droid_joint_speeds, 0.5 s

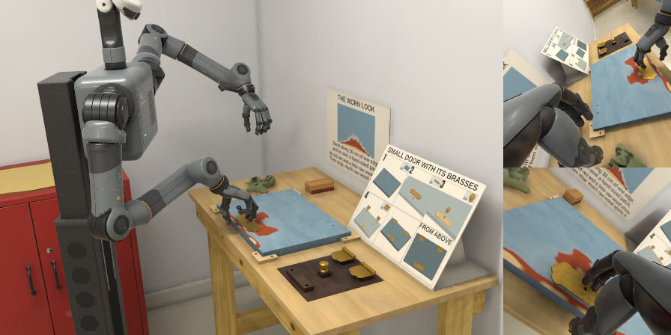R joints -5 17 -57 117 -17 -68 37, 378 29 50, 1 1 -100, 92 40 2, 52, tips 17 12 124, 27 81 125, 6 81 125, -13 40 66. L joints 56 118 -89 108 -28 43 102, 429 392 246, -6 -5 -100, -69 73 0, 41, tips 17 -18 123, 26 -75 125, 6 -75 125, -15 -75 121. Torso joints 774. Camera 499 -1639 803, -4 94 -33, 100 2 -5

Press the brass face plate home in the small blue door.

[-0.01, 0.01, 0.00, -0.07, -0.02, 0.08, 0.02, 0.45, 0.000, 0.000, 0.000, 0.000, 0.000, 0.000, 0.000, 0.000, 0.000, 0.000, 0.000, 0.000, 0.00, -0.01, 0.00, -0.01, 0.00, 0.01, 0.00, 0.58, 0.000, 0.000, 0.000, 0.000, 0.000, 0.000, 0.000, 0.000, 0.000, 0.000, 0.000, 0.000, -0.001]
